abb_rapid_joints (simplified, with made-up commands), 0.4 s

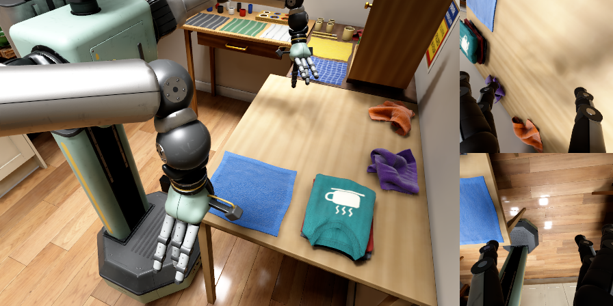R joints 134 47 -127 114 -77 26 -120, 480 -277 1006, -1 0 -100, 0 -100 0, 126, tips 0 -76 145, 23 101 130, 0 74 147, -23 99 132. L joints 116 83 -118 84 -67 32 39, 520 498 933, 30 -49 -82, -43 70 -57, 126, tips 0 76 145, 23 -102 129, 0 -74 147, -23 -103 129. Torso joints 676. Base. Camera 659 -524 1508, -28 66 -70, 92 40 1
T_ROB_R: MoveAbsJ [134.4,47.0,-126.6,114.0,-76.5,25.6,-119.5], v10, fine, tool0;
T_ROB_R: g_MoveTo 126.1;
T_ROB_R: Set_thumb [0.0,-75.5,145.1];
T_ROB_R: Set_index [23.0,100.7,130.3];
T_ROB_R: Set_middle [0.0,73.6,146.7];
T_ROB_R: Set_ring [-23.0,99.4,131.7];
T_ROB_L: MoveAbsJ [115.6,83.2,-117.9,84.2,-66.6,32.1,38.5], v10, fine, tool0;
T_ROB_L: g_MoveTo 126.1;
T_ROB_L: Set_thumb [0.0,76.0,144.9];
T_ROB_L: Set_index [23.0,-102.2,129.1];
T_ROB_L: Set_middle [0.0,-73.6,146.8];
T_ROB_L: Set_ring [-23.0,-102.9,129.0];
Set_torso [675.5];
Set_base [0.0,0.0,0.0];

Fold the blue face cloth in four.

T_ROB_R: MoveAbsJ [133.4,46.2,-126.2,113.7,-76.1,25.3,-116.4], v20, fine, tool0;
T_ROB_R: g_MoveTo 119.1;
T_ROB_R: Set_thumb [0.0,-67.8,145.1];
T_ROB_R: Set_index [23.0,102.1,129.1];
T_ROB_R: Set_middle [0.0,65.7,146.7];
T_ROB_R: Set_ring [-23.0,102.8,129.3];
T_ROB_L: MoveAbsJ [115.4,82.3,-117.7,85.6,-66.9,31.3,37.2], v30, fine, tool0;
T_ROB_L: g_MoveTo 119.6;
T_ROB_L: Set_thumb [0.0,67.7,144.9];
T_ROB_L: Set_index [23.0,-101.9,129.4];
T_ROB_L: Set_middle [0.0,-66.6,146.8];
T_ROB_L: Set_ring [-23.0,-102.2,128.9];
